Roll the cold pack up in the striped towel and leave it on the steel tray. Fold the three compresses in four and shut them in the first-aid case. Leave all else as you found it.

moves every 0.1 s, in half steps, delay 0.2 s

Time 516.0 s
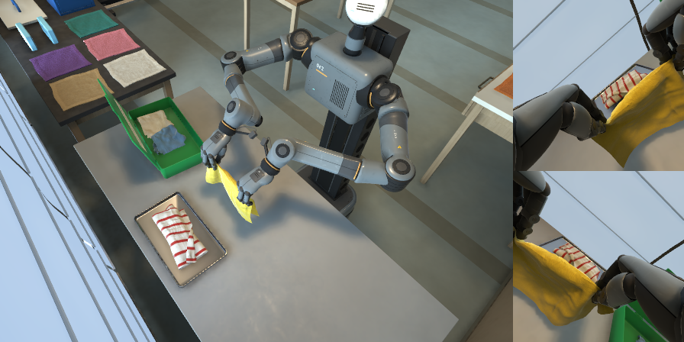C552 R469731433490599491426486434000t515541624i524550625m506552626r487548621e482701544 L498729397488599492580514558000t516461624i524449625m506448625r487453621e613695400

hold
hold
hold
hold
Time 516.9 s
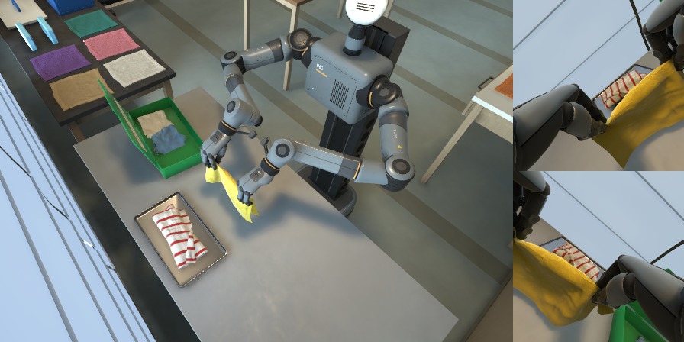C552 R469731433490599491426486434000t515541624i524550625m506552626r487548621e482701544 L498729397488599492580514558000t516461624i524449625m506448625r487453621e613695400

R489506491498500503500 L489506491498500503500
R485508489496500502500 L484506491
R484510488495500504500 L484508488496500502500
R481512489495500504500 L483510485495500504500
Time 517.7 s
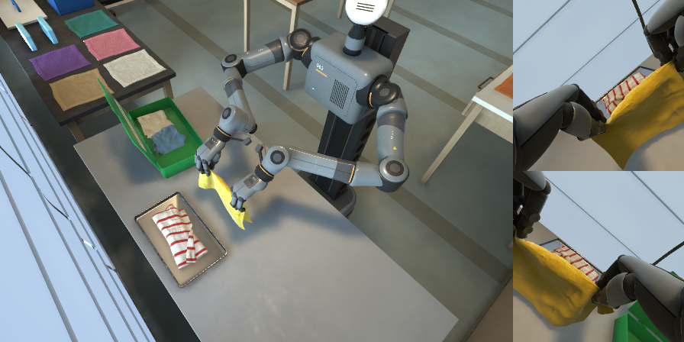C552 R463736427484598486427479435000t515541624i524550625m506552626r487548621e483704542 L491733392483598488579521557000t516461624i524449625m506448625r487453621e610699401

R489532491494500506500 L489524491495500509500
R494532494494500506500 L494526494495500509500
R500532500493500508500 L500526500495500509500
R504530505492500509500 L506524506494500510500
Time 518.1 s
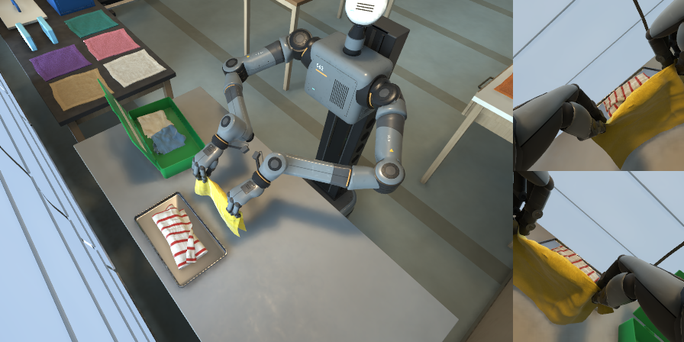C552 R460743425480596482428473436000t515541624i524550625m506552626r487548621e485708541 L489738389478596484578528556000t516461624i524449625m506448625r487453621e609703402

R509528508492500509500e504518516 L511522509494500510500
R513526513493500508500e503516518 L516522512492500509500
R517524515493500508500e504520521 L520524514493500508500
R520524517492500509500e507522520 L522526518495500509500e527518505
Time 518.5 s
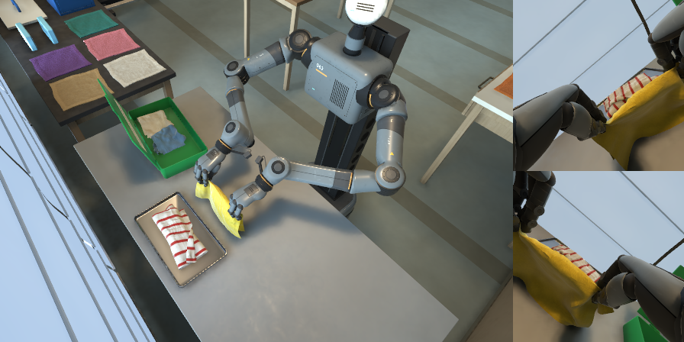C552 R462749427473594476430465437000t515541624i524550625m506552626r487548621e486712545 L490743391471593479576536554000t516461624i524449625m506448625r487453621e613708403

R522524518492500509500 L524524519494500510500e529518506
R522526518493500508500 L525524521494500510500
R522524518491500507500 L526526520495500509500
R520522517491500507500 L524524519493500508500
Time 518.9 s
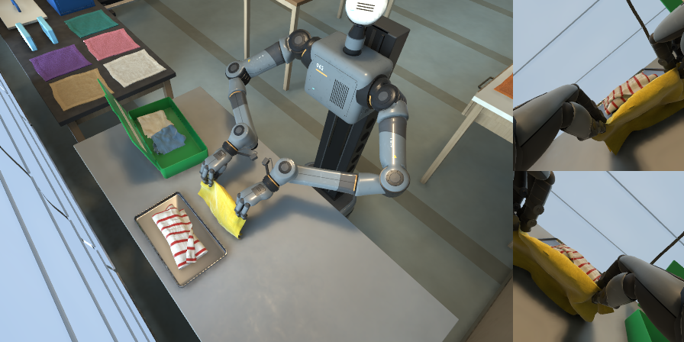C552 R466754430468590471433457440000t515541624i524550625m506552626r487548621e487717549 L495749395465590475573544553000t516461624i524449625m506448625r487453621e620713405

R520522517493500508500 L524524519493500508500
R520520517493500508500 L523524520495500509500
R519518518493502508500 L522522518495500509500
R518518517493502508500 L522520518495500509500
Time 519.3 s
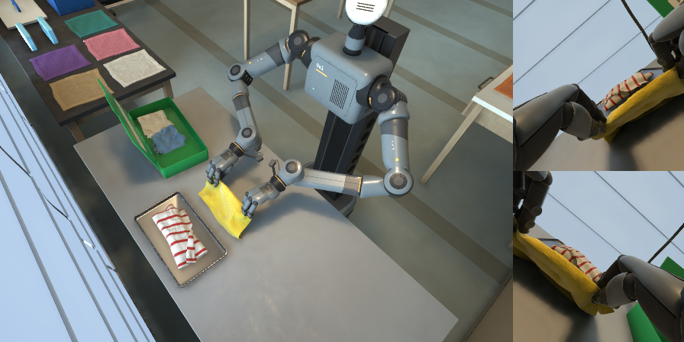C552 R470759433463586466436450442000t514541624i524550625m506552626r487548621e489722553 L500754399459586471570550550000t516461624i524449625m506448625r487453621e626718407

R517516515496500507500 L522520518495500509500e520514509
R518514513496500507500e505508512 L520520517496500507500
R519514516494500506500e505508512 L521520515494500506500
R519514516494500506500 L522520518494500506500
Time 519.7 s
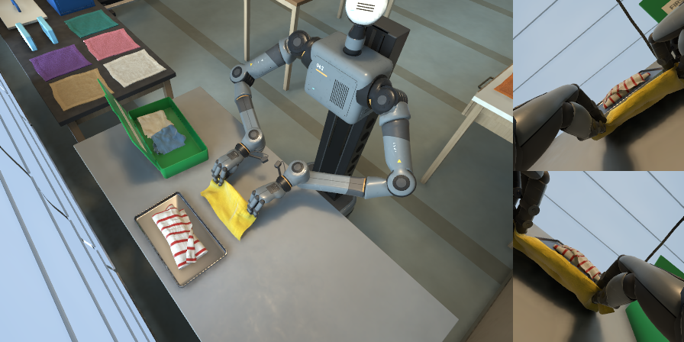C552 R475762437457582463439443445000t514541624i524550625m506552626r487548621e491725556 L505759403454582467567557548000t516461624i524449625m506448625r487453621e630721409

R519514516494500506500 L520518517497500505500
R518512513495500504500 L520516517497500505500
R516510512495500504500 L519516516497500505500
R516508512 L517516515497500505500
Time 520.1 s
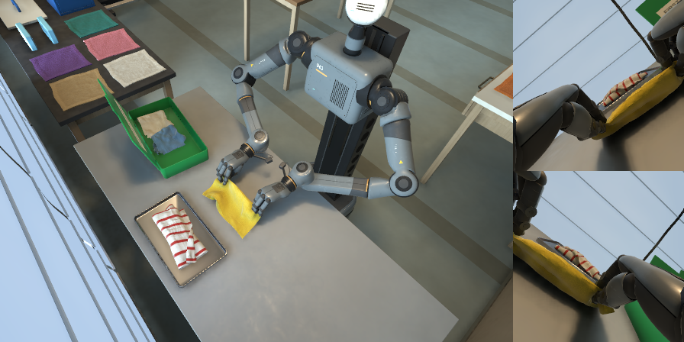C552 R478765440454579459441439447000t514541624i524550625m506552626r487548621e493727559 L510763407450579464564561546000t516461624i524449625m506448625r487453621e635724412

R515508511498500503500 L515512511498500503500
R510508511498500503500 L513510510499500502500
R509504508 L511508509499500502500
R508502507497500501500 L510508506
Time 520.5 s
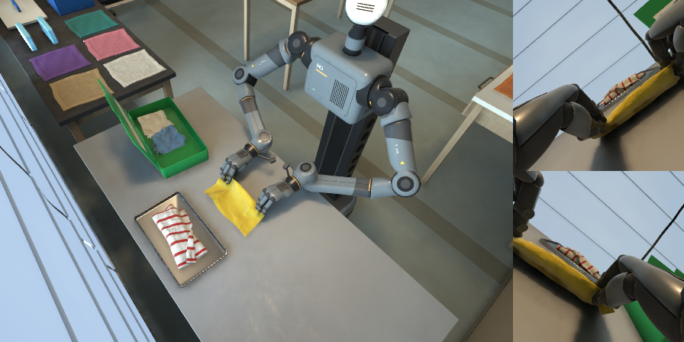C552 R481766442453577458442437448000t514541624i524550625m506552626r487548621e494729561 L513765409449578463563563545000t516461624i524449625m506448625r487453621e638726414

R508502507 L509506505499500502500
R506504506 L505506503
R503502502 L502504504
R502500501499500502500
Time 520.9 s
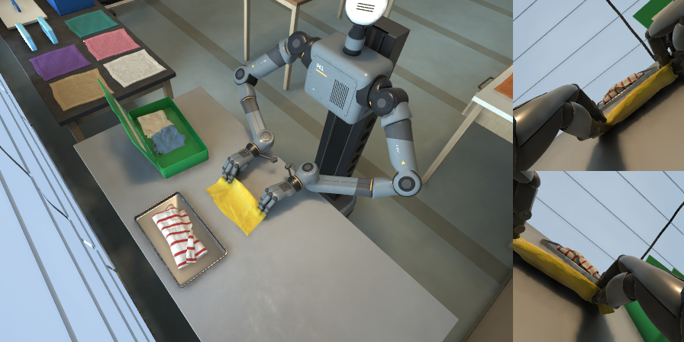C552 R483767444452577457442436449000t514541624i524550625m506552626r487548621e495730562 L514767410448577463562564545000t516461624i524449625m506448625r487453621e639727415

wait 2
R500500500
hold
Rt508540478i498476488m500486492 Li498523488
Rt506529486i499486493m500493495r500505500 Lt505472487i499514493m500505496r500495500
Rt503505496i501505500m500507498r499510500 Lt502495497i500495500m500493499r499490500
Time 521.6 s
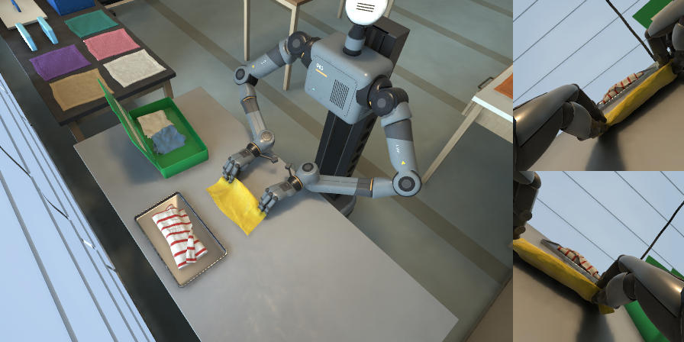C552 R483767444452576457443435449000t514541624i524550625m506552626r487548621e495730562 L515767411448577463562564545000t516461624i524449625m506448625r487453621e639727415

Rt503487499i501516501m500516500r498522502 Lt501512500i501490499m500485500r498482500
Rt503484500i502519501m500516500r499516501 Lt501517500i501485499m500485500r499486500
Rt503482500i502519499r499510499 Lt501518501i501485499m500488500r499491499
Rt500492500i501507499m500504499 Lt500508500i501492500m500496500r500495500
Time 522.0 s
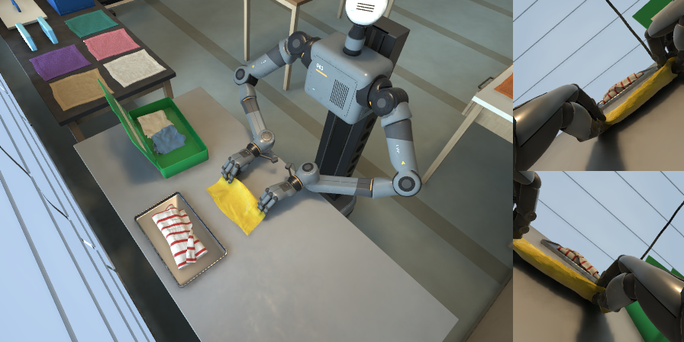C552 R483767444452576457443435449007t516537623i524558625m506562625r486563622e495730562 L515767410448577463562564545006t517463623i524442625m506438624r486440621e639727415

Rt500499500i500501499 Lt500501500
Rm500499500
Lm500501500r500499500
Li500501500
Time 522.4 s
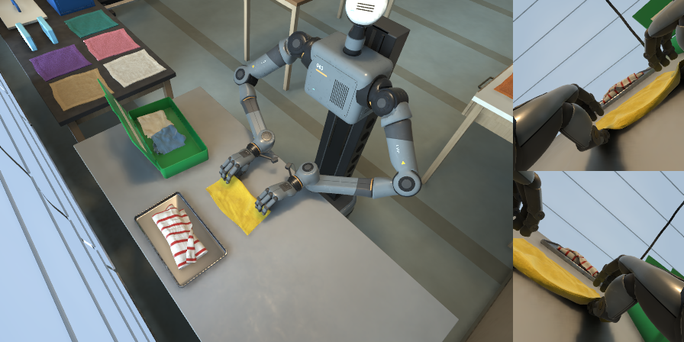C552 R483767444452576457443435449026t517525624i525569624m506568625r486568621e495730562 L515767410448577463562564545026t517474623i525432624m506432624r486432621e639727415

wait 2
R502498501 L503498502
R505496503 L505496503
R504496505503500499500 L505494503497498501500e500494496
R504496505e495492501 L505496503
R505494503 L504496505500500500500
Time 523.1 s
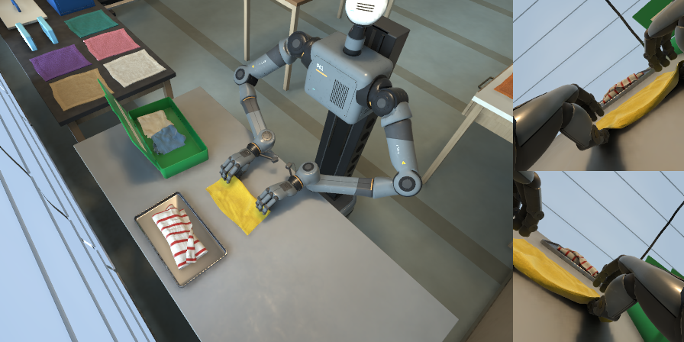C552 R484766444452577457443436449026t517526624i525568624m506568625r486568621e495730563 L515766411448576462562565545026t517474623i525432624m506432624r486432621e640727415

R507496504 L506496506
R511494509501500498500 L511494509501500498500
R517490515502500497500 L518490513502500497500
R519486518503500495500 L522486518503500495500
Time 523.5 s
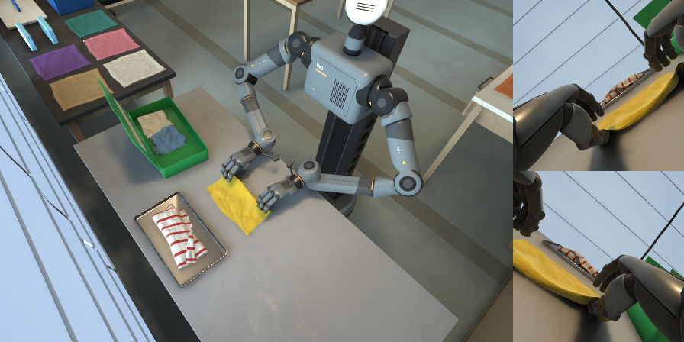C552 R485766445452577458443436448026t517526624i525568624m506568625r486568621e494729563 L516765412448577462562564545026t517474623i525432624m506432624r486432621e641726414

R522482518505500496500 L524480519503500495500
R524474519509500493500 L524474519507500492500
R524470519511500490500 L522470518509500489500
R515468514510500487500e489484503 L515468514508500486500
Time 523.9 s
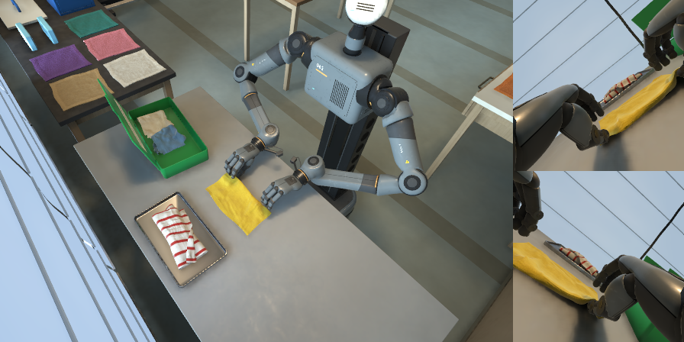C552 R489762449455580460441440447026t517526624i525568624m506568625r486568621e494728566 L521762416451579464564561546026t517474623i525432624m506432624r486432621e644723414

R509468505510500487500e487482495 L508468507508500486500
R502468501511500490500e487484490 L502470501510500487500
R498472499511502490500e490486489 L498472499510500487500
R498472499510502487500 L498472499510500487500
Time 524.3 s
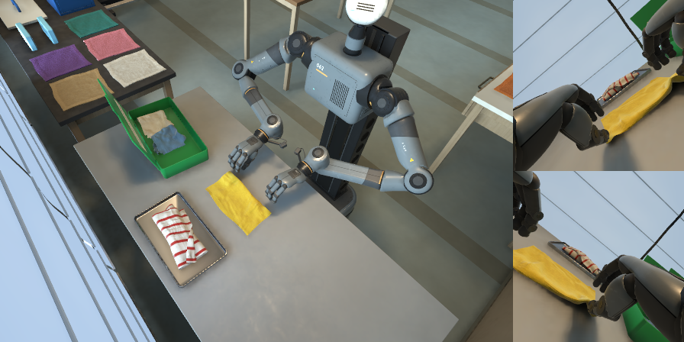C552 R492755451463587467435451442026t517526624i525568624m506568625r486568621e492725566 L524755418460587471570550551026t517474623i525432624m506432624r486432621e645718411

R501472498510500487500 L497472501507502488500
R498474499511500490500 L498474499507500488500
R498476499511500490500 L498476499509500489500
R498482499508500491500 L500482500509500489500
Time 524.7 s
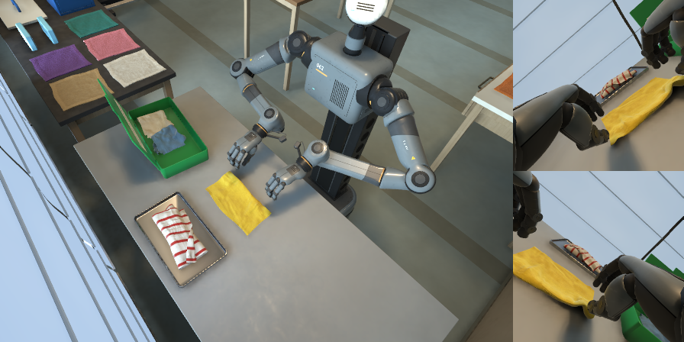C552 R492749451471592474431461439026t517526624i525568624m506568625r486568621e490722563 L524749418468592476574540554026t517474623i525432624m506432624r486432621e642713408

R499484497507500492500 L499486502505500491500
R500488500505500496500 L500490500503500495500
R500494500502500497500 L500494500502500497500
R500498500
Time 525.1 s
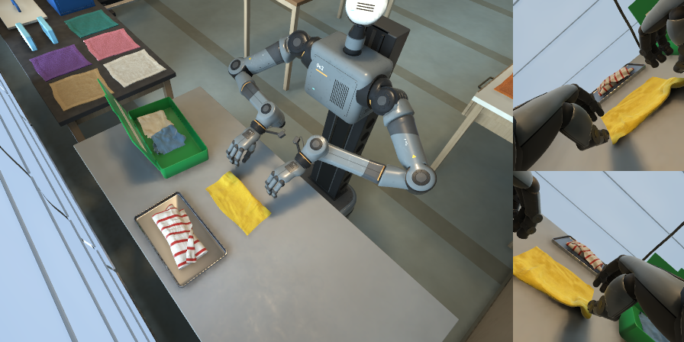C552 R492746451477595479429469437026t517526624i525568624m506568625r486568621e489720561 L524746418474595481577532555026t517474623i525432624m506432624r486432621e640711406

hold
hold
R500498500500498500500t500494500i501505500m500506500r499506500 L504498498e502488497
R499498497502496501500t500490500i501509500m500510500r499510500 L506496494
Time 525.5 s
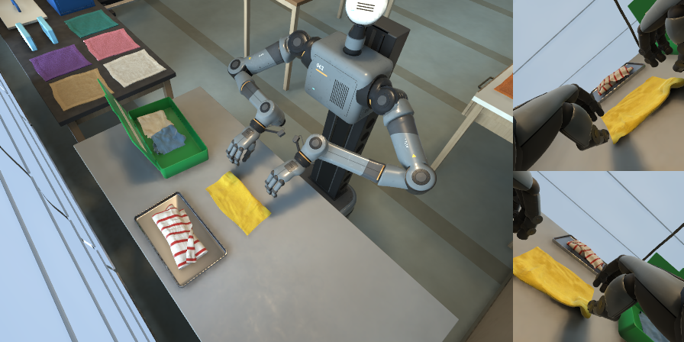C552 R492746451477595479429469437026t517526624i525568624m506568625r486568621e489720561 L524745418475595481577532556026t517474623i525432624m506432624r486432621e640710406

R500498496502494501500 L511492490501500498500
R500498496501492498500 L517490487
R500494493501490498500 L524486479501502498500
R499494490503488499500 L529484475502502497500
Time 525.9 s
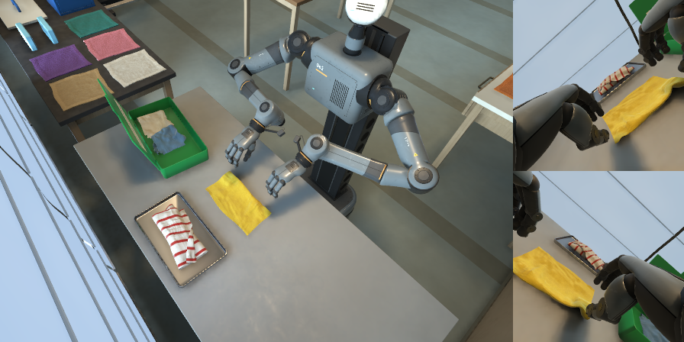C552 R492745451478595480431470434044t517517624i526577624m506577625r485577621e488719562 L526744416475595482577531556026t517474623i525432624m506432624r486432621e642706405

R500494488504484498500 L532482473502500497500
R499494486505480496500e489478503 L533482471502500497500
R498494483504476498500e487474502 L533480471504500498500
R498494483504474498500 L533482468
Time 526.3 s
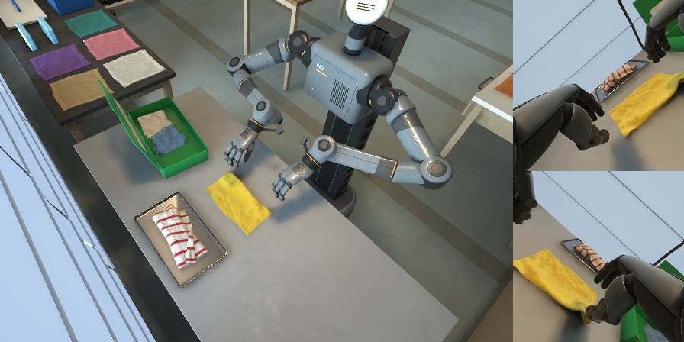C552 R492744448482596480438473426045t517516624i526577624m506578625r485578621e487716562 L532741411477596483578529556026t517474623i525432624m506432624r486432621e651696406

R499494481506474497500 L533482468502500497500
R499494478506472497500 L534482469502498497500
R499496478506472497500 L533482468502498497500
R498496480505472496500 L532482470502496497500
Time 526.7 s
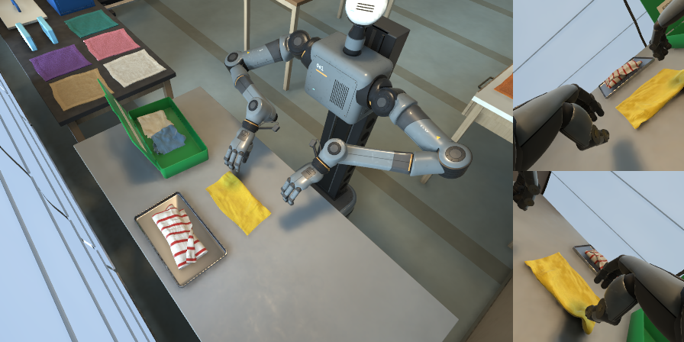C552 R492743443488598481456478413045t517516624i526577624m506578625r485578621e484711561 L541736403479597485578526557026t517474623i525432624m506432624r486432621e659682409

R496498479505472496500 L532484470502496497500
R498498480506470497500 L533484468502496497500
R499498478506470497500 L533484468502496497500
R499500478505472499500 L529484471
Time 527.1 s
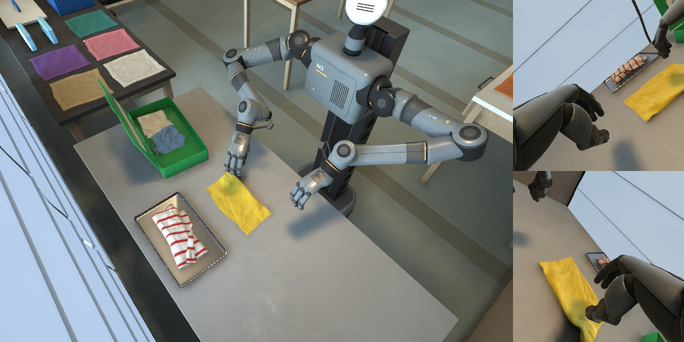C552 R492743439494598483472482406045t517516624i526577624m506578625r485578621e482706559 L547733397481597486578523559026t517474623i525432624m506432624r486432621e663665415

R499500478504472500500 L524488475501498498500
R498502480504472500500 L519492479502498497500
R498504480504472500500 L513494487
R499506478504470500500 L507496492
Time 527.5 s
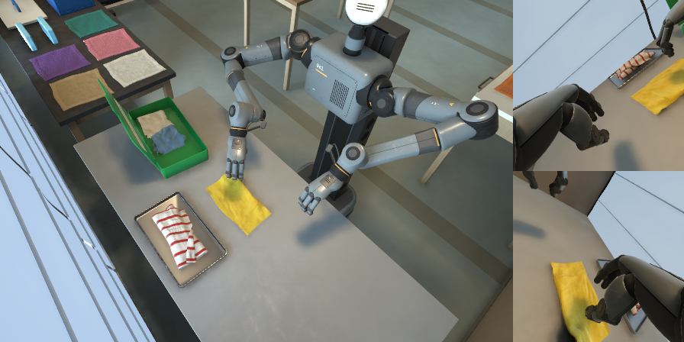C552 R492743435498599487494487401045t517516624i526577624m506578625r485578621e481701554 L553729391483598487577522560026t517474623i525432624m506432624r486432621e664653421

R499506478506470501500e498476468 L504498498500498500500
R496508479506472501500
R497510477506472501500
R498514480504470500500
